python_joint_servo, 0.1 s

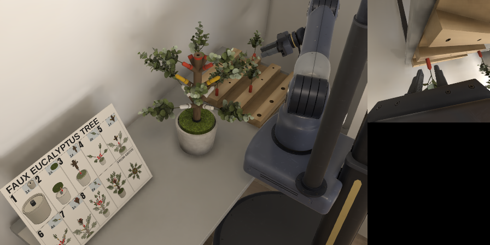R joints 70 81 48 59 80 -129, 427 -460 80, 74 46 -50, -53 85 0, 30. Torso joints 508. Base. Camera -218 965 1173, 43 -56 -71, -80 -60 -1
arm.servo_j([1.225, 1.420, 0.835, 1.036, 1.393, -2.260])
arm.gripper.move(0.030)
torso.move(0.508)
base.move(0.000, 0.000, 0.000)

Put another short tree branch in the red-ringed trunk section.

arm.servo_j([1.224, 1.414, 0.845, 1.037, 1.391, -2.263])
